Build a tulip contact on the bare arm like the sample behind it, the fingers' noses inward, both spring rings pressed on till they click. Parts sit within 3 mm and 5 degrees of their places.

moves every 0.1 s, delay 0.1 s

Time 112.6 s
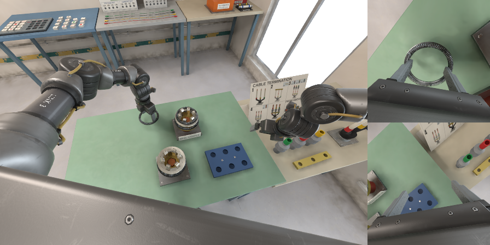C555 R592640334509591541598500478110e637548287 L451673381499600501576501434079e424572338

L522467459499493500500
L523471457499492500500
L524475455499492500500
L524478454499492499500
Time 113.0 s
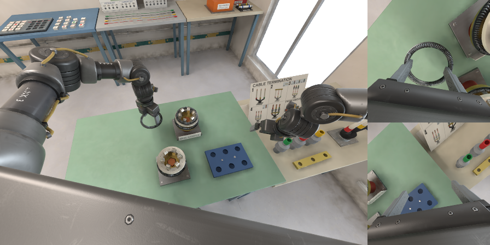C555 R592640334509591541598500478110e637549287 L459660365499600500582501442079e414564338

L524480453499491499500e503492502
L524482453499491500500e511483505
L525484452499491500500e517484506
L526486451499492500500e524483507
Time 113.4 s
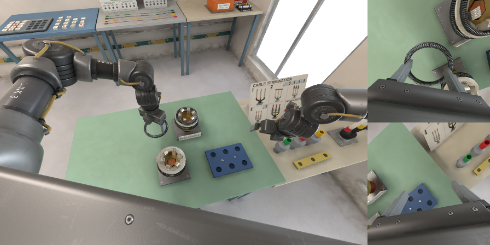C555 R592640334509591541598500478110e637549287 L469652346500600501588500452079e414559338

L526488450499491500500e529486507
L526490450499491501500e538487507
L525492450499491500500e541488506
L524495452499492500500e543494504
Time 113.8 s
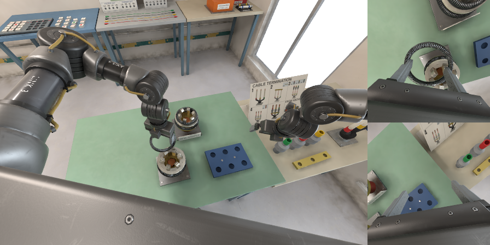C555 R592641334509591541598500478110e637550287 L480648327500600500593500464079e425554341

L521501459499493500500e539502502
L517504468500494500500e534508500
L510511480
L504513491
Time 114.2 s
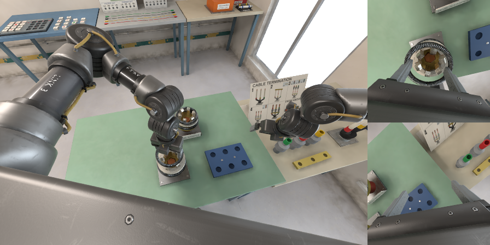C555 R591640334509591541598500478110e637549287 L488649311500600500596500473079e443555342

L500509498
L499504500
hold
hold
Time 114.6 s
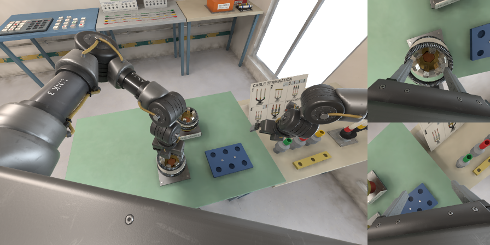C555 R592640334509591541598500478110e637549287 L488652310500600500596500473079e444557342

hold
hold
hold
hold
L500502500500499500500
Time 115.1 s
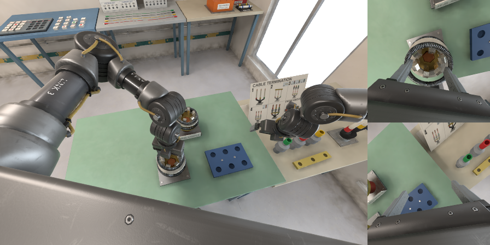C555 R592640334509591541598500478110e637549287 L488651310500600500596500473079e443557342

L500504500
L500505500
L500505500
L500506500
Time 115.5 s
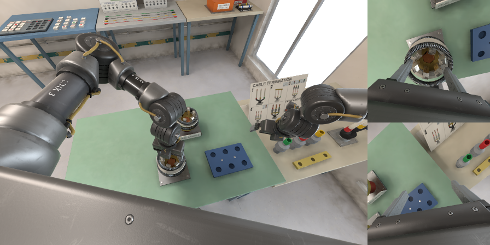C555 R592640334509591541598500478110e637549287 L488653310500600500596500474079e443558342

L500506500
L500505500
L500505500
L500505500
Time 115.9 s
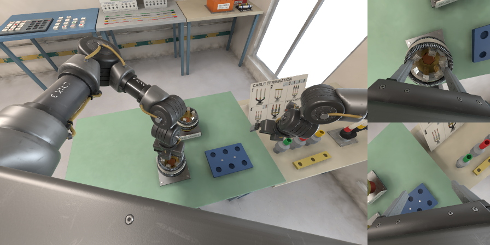C555 R592640334509591541598500478110e637549287 L488656310500600500596500474079e443560342

L499505499
L499505499
L500505500
hold
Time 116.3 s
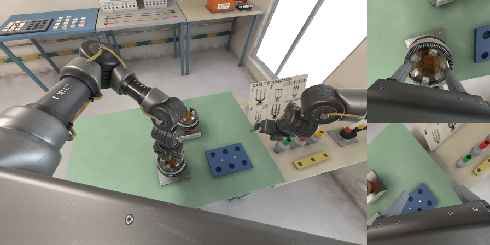C555 R592640334509591541598500478110e637549287 L488658310500600500596500474079e443562341

hold
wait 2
L500500500499500500500
L501499500
L501499500500500500500
